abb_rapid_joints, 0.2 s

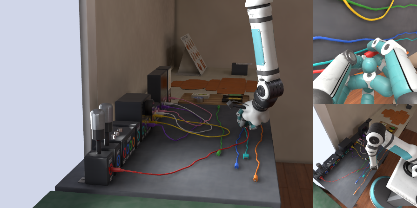R joints -17 59 131 71 -46 87, 410 -74 41, 29 -63 -72, -77 -60 21, 17, tips 0 13 127, 19 -6 149, 11 15 147, 14 -10 105, 22 8 81. Torso joints 813. Base. Camera 407 1730 519, 18 -96 -21, -98 -19 0
MoveAbsJ [-16.7,59.2,131.3,71.4,-46.5,86.7], vmax, fine, tool0;
g_MoveTo 16.9;
Set_thumb [0.0,13.1,126.7];
Set_index [18.9,-6.1,148.7];
Set_middle [11.2,15.1,147.5];
Set_ring [14.3,-10.1,105.0];
Set_little [22.0,8.1,81.3];
Set_torso [812.5];
Set_base [0.0,0.0,0.0];

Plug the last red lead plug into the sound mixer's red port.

MoveAbsJ [-15.3,58.7,133.9,59.9,-49.4,87.8], vmax, fine, tool0;
g_MoveTo 25.4;
Set_thumb [0.0,27.5,101.0];
Set_index [12.7,6.2,144.1];
Set_middle [12.0,1.4,142.2];
Set_ring [12.4,-17.1,94.1];
Set_little [20.3,6.7,93.5];
Set_base [0.1,0.0,0.0];
